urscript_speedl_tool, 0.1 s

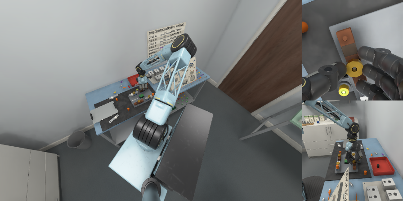R -94 881 804, 0 100 0, 17 0 -99, 23, tips 0 -21 175, 30 16 177, 0 25 179, -30 17 177. Base. Camera 967, 0 82 57, 100 0 0

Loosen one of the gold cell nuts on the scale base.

speedl(in_tool([-0.004, 0.001, 0.000, 0.01, 0.02, -1.19]), a=5)
rq_move(241)
set_thumb([0.000, -0.027, 0.010])
set_index([0.000, 0.000, 0.000])
set_middle([0.000, 0.045, 0.015])
set_ring([0.000, 0.000, 0.000])
set_base([0.000, 0.000, 0.00])
